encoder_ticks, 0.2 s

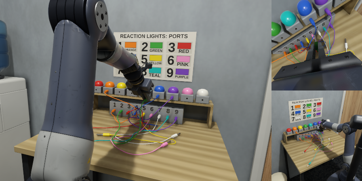R joints -1 21 82 -21 37 30, 626 -37 976, 65 -20 -73, -30 -96 0, 12. Torso joints 340. Base. Camera -175 -219 1175, 94 28 -20, 29 -96 3
2037,2284,2986,1814,2474,2391,12,340,0,0,2048

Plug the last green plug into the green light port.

1990,2300,2960,1879,2463,2294,0,340,0,0,2048
